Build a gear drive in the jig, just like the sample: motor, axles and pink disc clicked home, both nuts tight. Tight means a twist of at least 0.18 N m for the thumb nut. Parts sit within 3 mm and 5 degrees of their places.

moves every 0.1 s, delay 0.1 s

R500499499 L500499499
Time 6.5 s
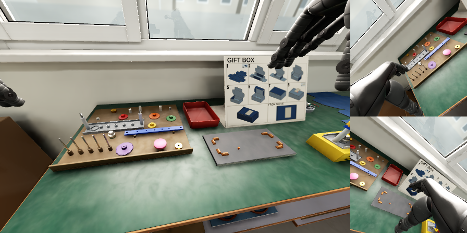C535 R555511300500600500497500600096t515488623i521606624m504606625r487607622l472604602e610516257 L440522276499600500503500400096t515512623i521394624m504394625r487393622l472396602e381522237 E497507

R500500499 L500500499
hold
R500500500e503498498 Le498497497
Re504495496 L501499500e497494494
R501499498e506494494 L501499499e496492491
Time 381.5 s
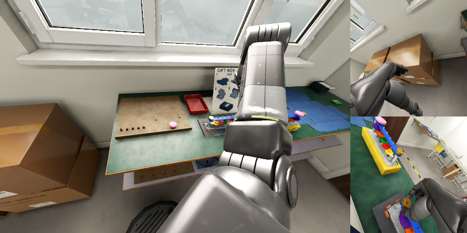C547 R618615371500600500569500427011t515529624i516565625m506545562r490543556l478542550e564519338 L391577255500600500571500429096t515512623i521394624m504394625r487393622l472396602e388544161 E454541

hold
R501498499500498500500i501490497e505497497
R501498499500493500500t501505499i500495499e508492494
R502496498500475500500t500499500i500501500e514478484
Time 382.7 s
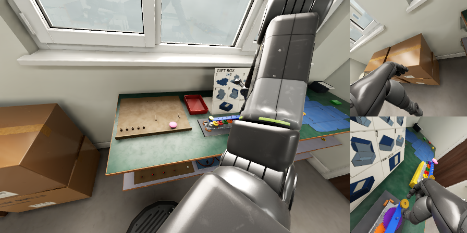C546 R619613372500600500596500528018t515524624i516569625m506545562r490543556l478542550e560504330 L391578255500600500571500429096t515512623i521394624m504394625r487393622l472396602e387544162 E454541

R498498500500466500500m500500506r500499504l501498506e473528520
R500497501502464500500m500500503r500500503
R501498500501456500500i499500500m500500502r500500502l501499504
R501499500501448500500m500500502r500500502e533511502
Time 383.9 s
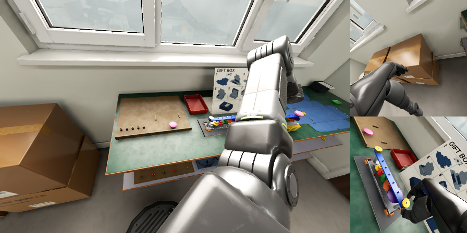C547 R619613371501600500422501562018t515524625i515570625m506544574r490540566l479539559e577529337 L391577255500600500571500429096t515512623i521394624m504394625r487393622l472396602e387544162 E454541

R499503499500442501500
R500503499500445500500
R500501500500465500500
R500499500500487500500
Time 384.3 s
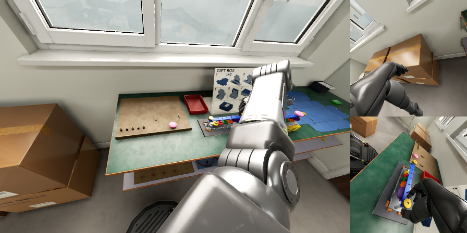C547 R618615371500600500401500484018t515524625i515570625m506544574r490540566l479539559e586542336 L391578255500600500571500429096t515512623i521394624m504394625r487393622l472396602e387544161 E454541

hold
hold
R499499499500500500500
hold
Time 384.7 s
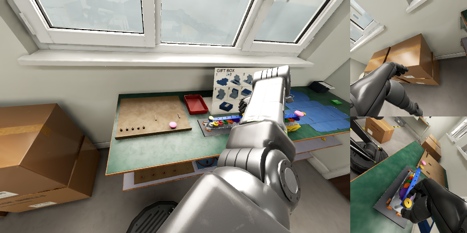C547 R619615371500600500404500472018t515524625i515570625m506544574r490540566l479539559e587544335 L391578255500600500571500429096t515512623i521394624m504394625r487393622l472396602e387544161 E454541

Rt500506500i500495500
R498498500500502500500
R497498500500503500500t500502500i500499500
R497498500500503500500t500505499i501495499m500500499r500500499e503495498
R498499500501512500500t501510497i502491497m500500497r500500497l500501498
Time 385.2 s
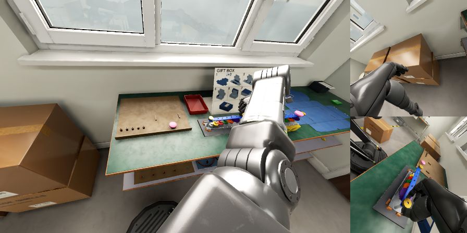C547 R618615371500600500404500473012t515528625i515566626m506544574r490540566l479539559e587543335 L391578255500600500571500429096t515512623i521394624m504394625r487393622l472396602e387544161 E454541

R499499500501530500500t501513496i502489497l501500497
R499499500500546500500m500500497r500500497l501501497
R499498499500551500500m500500497r500500497l501501497e484472502
R499498499500553500500m500500497
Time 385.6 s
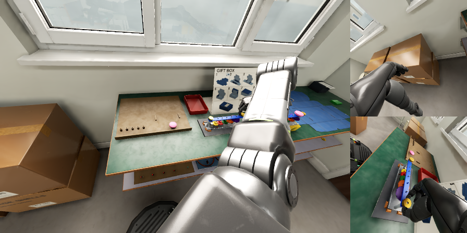C547 R618615372500600500400500503010t515529624i516564625m507544572r490540563l479539557e585536335 L391578255499600500571500429096t515512623i521394624m504394625r487393622l472396602e387544161 E454541

R499498500500553500500m500500497r500500497l500500498
R499498500500552500500t503512497m500500497r500501497l500500498e476474502
R500498500500552499500
R500498500500552499500m500500497r500501498l500501498e470477502
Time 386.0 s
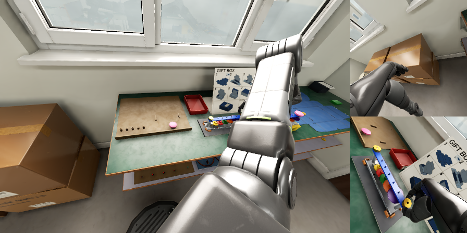C547 R618615372499600500437499578010t514529624i516564625m507544567r490540559l479540554e577524335 L391578255499600500571500429096t515512623i521394624m504394625r487393622l472396602e387544161 E454541

R499498500500552499500
R499499499500552499500e467482502
R499498499500551500500m500501498r500501499l500501499
R499498500500552500500e464490503
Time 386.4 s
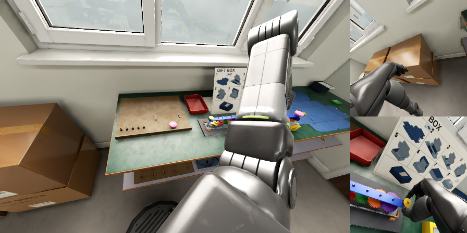C547 R618615372500600500499500600010t515529624i516564625m507544565r490541557l479541552e565515336 L391577255500600500571500429096t515512623i521394624m504394625r487393622l472396602e387544161 E454541

R499499500499552499500
R499499500499552499500t503511497r499501499
R499499500500551500500
R500498501500551500500
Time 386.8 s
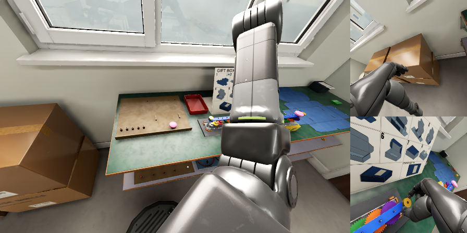C547 R618615371500600500575500566010t515530624i516565625m507545563r490542556l478542551e553510336 L391578255500600500571500429096t515512623i521394624m504394625r487393622l472396602e388544162 E454541

R500498501499551500500e518495494
R500499500499551500500e530502495
R500499501499551500500e538510497
R500498500499552500500e538518500
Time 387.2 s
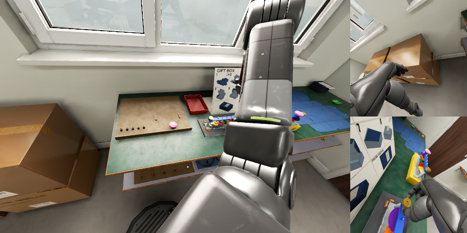C547 R618615371499600501600501505011t516530624i516565625m507545563r490542556l478542551e559508333 L391578255500600500571500429096t515512623i521394624m504394625r487393622l472396602e388544162 E454541

R500498500500552500500e538526503
R500499499499542500500e532526502
R500499499499522500500
hold
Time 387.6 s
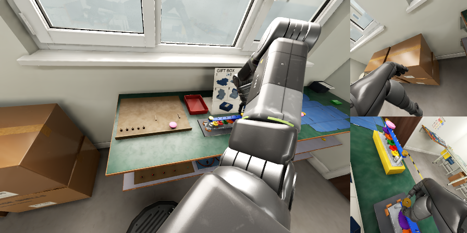C547 R618616372500600500573500432011t516530624i516565625m507545563r490542556l478542551e574517333 L391578255499600500571500429096t515512623i521394624m504394625r487393622l472396602e387544161 E454541

R500498498500501500500
hold
hold
R500498499500498500500t500506499i500493499
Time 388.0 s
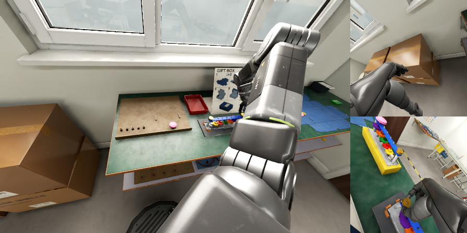C547 R618615371500600500569500427011t516530624i516565625m507545563r490542556l478542551e575518334 L391578255500600500571500429096t515512623i521394624m504394625r487393622l472396602e387544161 E454541

R500498499500493500500t500501500i500499500
R500496499501474500500t500499500i500501500
R500494500501454500500t500499500i500502500
R499493500500444500500t500499500i501502500
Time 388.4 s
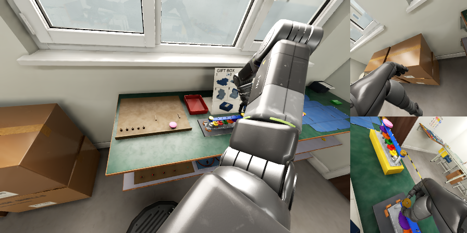C547 R618615371500600500580500440013t516528625i516566625m507545563r490542556l478542551e574515332 L391578255500600500571500429096t515512623i521394624m504394625r487393622l472396602e387544161 E454541

R499494499500446499500t500499500e485473487
R499496499500460500500i500501500e486482492
R499498499500476500500t500498500m500500502r500499501l500499501e490491497
R500499500500484500500t499498500m500499505r500500503l501498503
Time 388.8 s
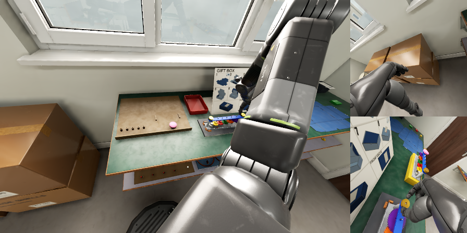C546 R618613372500600500600500503015t516527624i516568625m507545563r490542556l478542551e569504327 L391578255500600500571500429096t515512623i521394624m504394625r487393622l472396602e387544162 E454541

R501499499501486500500t499498500i499501500m500500506r500499504l501498503
R500498499501486500500m500500506r500499507l501499505
R500498499500486499500m500500506
R499498499500486500500m500499504r500499505l500499503e486502506
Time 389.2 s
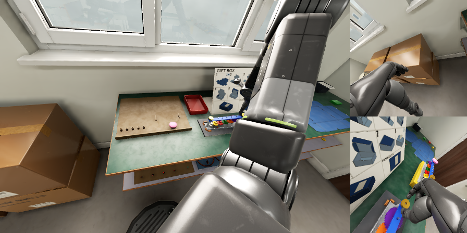C547 R618613372500600500595500530017t516525624i515569625m507544569r490541561l479540555e566502327 L391578255499600500571500429096t515512623i521394624m504394625r487393622l472396602e387544162 E454541

R500498499500485500500m499499503r500500502l500500502e516495490
R500499499500481500500r500500502l500500502e548490471
R501499500501476500500
R500499499501473500500m500500501
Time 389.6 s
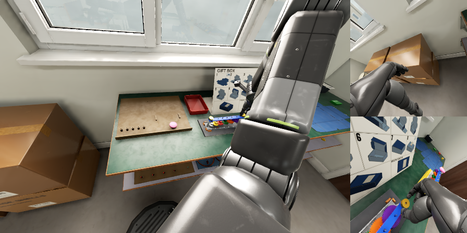C547 R618613371500600500586500551017t516525624i515569625m506543573r490540565l478539558e572500323 L391578255500600500571500429096t515512623i521394624m504394625r487393622l472396602e388544161 E454541

R499499500500472500500
R499499501500467500500
R499499500500459500500
R499498499501452500500
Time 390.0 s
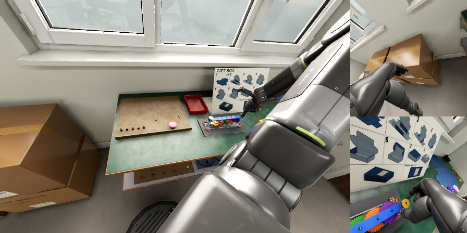C546 R618613372500600500557501582016t516525624i515569625m506543574r490540566l478539559e591501309 L391578255500600500571500429096t515512623i521394624m504394625r487393622l472396602e387544162 E454541

R500498499501447500500
R500499500500444500500
R499500500500443500500
R498499500500443500500
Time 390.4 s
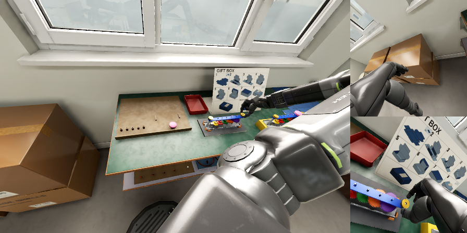C546 R618613372500600500485500599017t516525624i515569625m506543574r490540566l478539559e609512295 L391578255500600500571500429096t515512623i521394624m504394625r487393622l472396602e387544162 E454541

R498498499500443500500
R499499499500443500500
R499501500500443500500
R498503501500442500500
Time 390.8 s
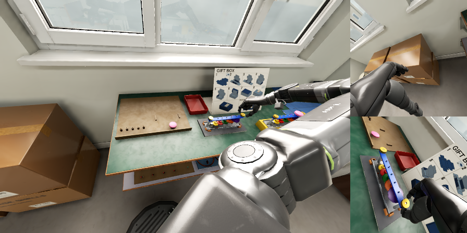C546 R618614372501600500417500555017t516525624i515569625m506543574r490540566l478539559e614527300 L391578255500600500571500429096t515512623i521394624m504394625r487393622l472396602e387544162 E454541

R498503500499443500500
R498502499499452500500
R497501499499473501500
R498500499499492500500
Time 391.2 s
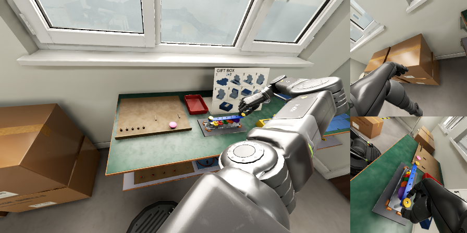C547 R618615371500600501402500479017t516525624i515569625m506543574r490540566l478539559e607543317 L391578255499600500571500429096t515512623i521394624m504394625r487393622l472396602e387544161 E454541

hold
hold
R499499500500500500500
Rt500502500i500498500
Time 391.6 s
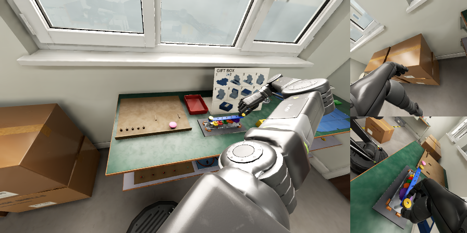C546 R618615371500600500404500472017t516525624i515569625m506543574r490540566l478539559e606545319 L391578255499600500571500429096t515512623i521394624m504394625r487393622l472396602e387544162 E454541

R499499500500501500500i500499500
R499498500500502500500t500506499i501494499m500500499r500500499l501500499
R499498500500502500500t500503500i500496500m500501500r500499500l501500500
R499498500500504500500t500503499i500497499r500499500
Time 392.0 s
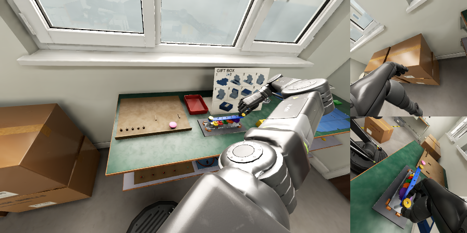C547 R618615372500600500404500473013t516527624i516567625m506543574r490540566l479539559e606545319 L391578255499600500571500429096t515512623i521394624m504394625r487393622l472396602e387544161 E454541

R498499500500519500500t500506499i500494499m500500498r500500498l500500499
R499499500500538500500t500511497i501490497m500500497r500500497l500500497e517476471
R499498499500549500500m500500497r500500497
R499498499500552500500t501512497i501490497m500500497r500500497l501500497
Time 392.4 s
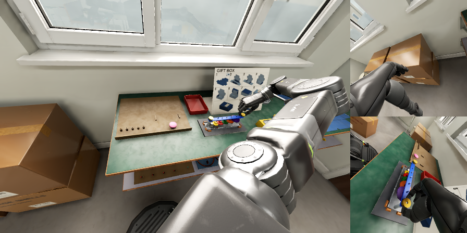C547 R618616372500600500400500492011t515528624i516565625m506544573r490540565l479539558e609540313 L391578255500600500571500429096t515512623i521394624m504394625r487393622l472396602e387544161 E454541

R499498499500553500500t502512497m500500497r500500497
R499498500501553500500m500500497l501501498
R499498500501553499500t503512497i501491498m500500497r500500497l500500498
R499498500500553499500
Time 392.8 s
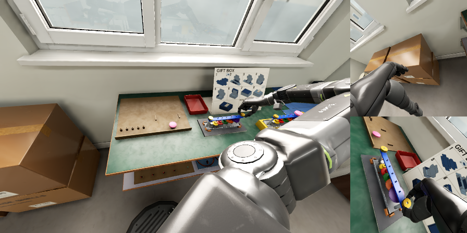C546 R618616372500600499428500570011t514529624i515564625m506544569r490540561l479540555e613525299 L391578255499600500571500429096t515512623i521394624m504394625r487393622l472396602e387544162 E454541

R499498500500553500500m500500497r500501497l500500498
R498498500501552500500
R498499500501552499500t503511497m500500497
R499499500500552499500m500501498r500501499l500501499
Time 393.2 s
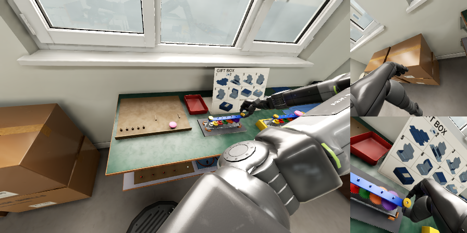C546 R618615372499600500497500600010t514529624i515565625m506544565r490540558l479540552e608512296 L391578255499600500571500429096t515512623i521394624m504394625r487393622l472396602e387544162 E454541

R499499500499550499500e454477541
R499499500500545499500e448483545
R499498500500540499500r500501499l500501499
R499498500500535500500e445496541
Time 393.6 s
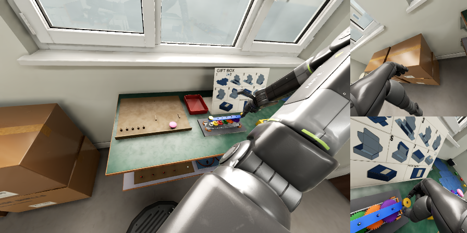C546 R618615372500600500557500582011t515529624i515565625m506545563r490541557l478541552e591503311 L391578255499600500571500429096t515512623i521394624m504394625r487393622l472396602e387544162 E454541

R499499501500531500500e456502532
R499499501500529499500r499502499e481505516
R500499500500535499500e507508503
R501499499500545501500
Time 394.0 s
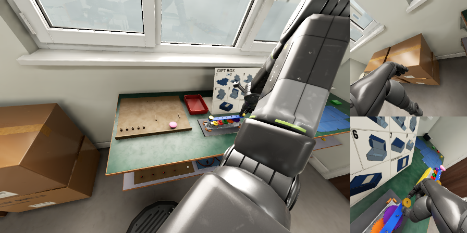C547 R618615372501600501591499540011t515529624i515565625m506545563r490542556l478542551e575502323 L391578255500600500571500429096t515512623i521394624m504394625r487393622l472396602e388544162 E454541

R500499498500550501500
R499499499499553501500
R499499500499553501500
R499499500500553501500
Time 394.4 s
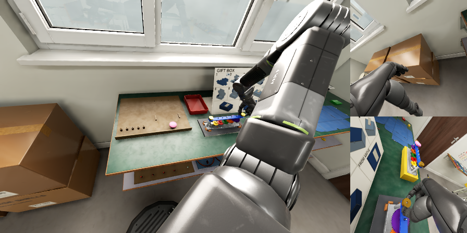C547 R618615372501600500596500473011t515529624i515565625m506545563r490543556l478542551e580510326 L391578255499600500571500429096t515512623i521394624m504394625r487393622l472396602e387544162 E454541

R499499499500538500500
R499499499500517500500
hold
hold
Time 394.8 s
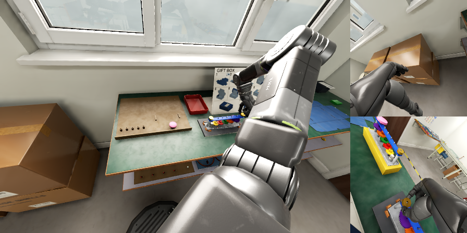C547 R618616372500600500569500428011t515530624i515565625m506545563r490543556l478542551e583519330 L391578255499600500571500429096t515512623i521394624m504394625r487393622l472396602e387544161 E454541

R500498500500500500500
hold
Rt500506499i501493498
R500498499500498500500t500501500i500498500
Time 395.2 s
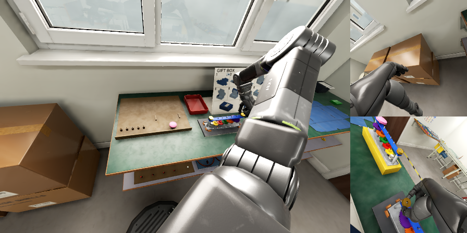C547 R618615372500600500569500427011t516529624i515565625m506545563r490543556l478542551e583520330 L391578255500600500571500429096t515512623i521394624m504394625r487393622l472396602e387544161 E454541

R500498499500490500500t500499500i500501500e495492499
R500496500501470500500t500499500i500502500
R500494500501452500500t500498500i500502500
R499493499500443500500t500498500i500502500
